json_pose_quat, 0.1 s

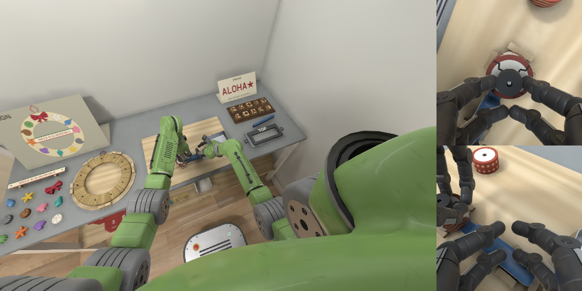R 545 -79 62, 55 47 -69, 65 -76 0, 6, tips 18 -11 147, 18 11 146, -18 11 147, -18 -11 147. L 540 20 63, 0 0 -100, 85 52 0, 24, tips 18 20 147, 18 -20 147, -18 -7 142, -18 8 142. Base. Camera 97 -23 824, 50 -17 -85, -33 -94 0
{"right": {"position": [0.545, -0.079, 0.062], "rotation": [0.137, -0.861, -0.320, -0.372], "gripper": 0.006, "thumb": [0.018, -0.011, 0.147], "index": [0.018, 0.011, 0.146], "middle": [-0.018, 0.011, 0.147], "ring": [-0.018, -0.011, 0.147]}, "left": {"position": [0.540, 0.020, 0.063], "rotation": [0.001, -0.488, -0.873, 0.000], "gripper": 0.024, "thumb": [0.018, 0.020, 0.147], "index": [0.018, -0.020, 0.147], "middle": [-0.018, -0.007, 0.142], "ring": [-0.018, 0.008, 0.142]}, "base": [0.000, 0.000, 0.000]}

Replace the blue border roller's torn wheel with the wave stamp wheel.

{"right": {"position": [0.544, -0.078, 0.057], "rotation": [0.137, -0.861, -0.321, -0.370], "middle": [-0.018, 0.013, 0.147], "ring": [-0.018, -0.013, 0.149]}, "left": {"position": [0.546, 0.026, 0.063], "rotation": [0.002, -0.249, -0.968, 0.000], "gripper": 0.009, "thumb": [0.018, 0.009, 0.144], "index": [0.018, -0.005, 0.142], "ring": [-0.018, 0.007, 0.142]}}
